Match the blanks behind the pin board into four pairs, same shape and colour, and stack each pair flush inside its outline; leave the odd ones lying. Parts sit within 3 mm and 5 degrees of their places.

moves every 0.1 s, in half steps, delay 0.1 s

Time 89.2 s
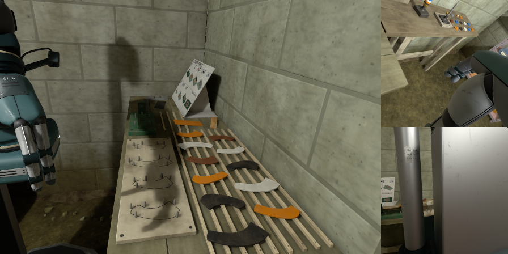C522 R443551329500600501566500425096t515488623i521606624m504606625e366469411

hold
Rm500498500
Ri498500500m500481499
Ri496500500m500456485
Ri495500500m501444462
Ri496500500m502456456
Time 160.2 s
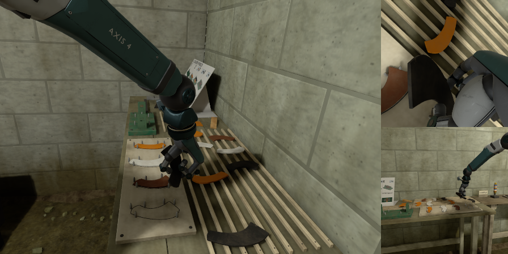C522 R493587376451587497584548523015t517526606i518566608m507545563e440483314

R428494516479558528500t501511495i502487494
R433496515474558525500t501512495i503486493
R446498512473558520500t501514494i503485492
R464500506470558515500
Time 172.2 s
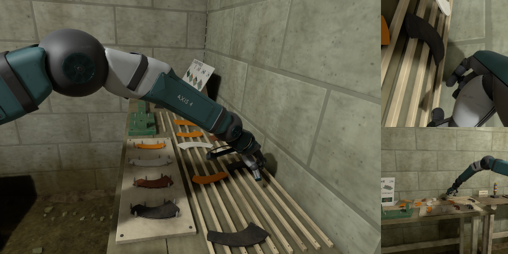C522 R560597402552583480536499593025t517519607i517575608m507543574e458513342

B574500501
B574500501
B573500501
B570500500
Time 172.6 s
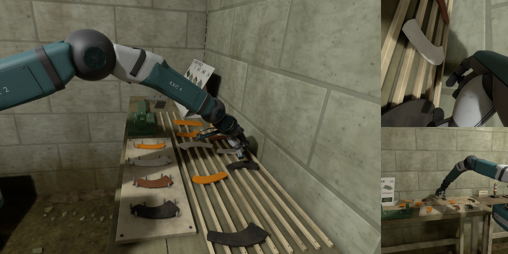C522 R554597432553583481536499593025t517519607i517575608m507543574e452513372

B566500500
B562500500
B557500500
B551500500
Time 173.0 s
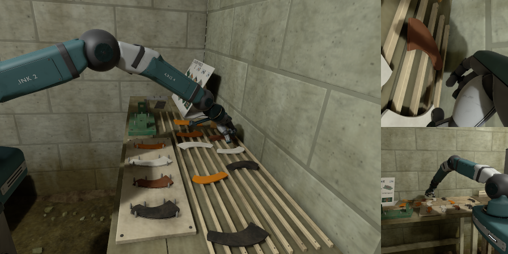C522 R548597460553583481536499593025t517519607i517575608m507543574e446513399

B544500500
B536500501
B528500501
B520500500
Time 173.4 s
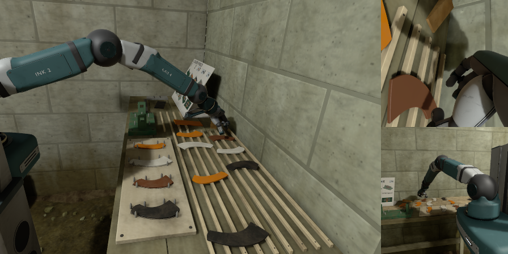C522 R544597479553583480536499593025t517519607i517575608m507543574e442513418

B512500500
hold
hold
hold
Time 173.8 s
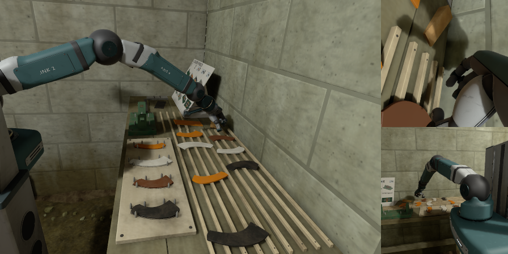C522 R542597484553583481536499593025t517519607i517575608m507543574e440513423

hold
hold
hold
R507502489499500498500
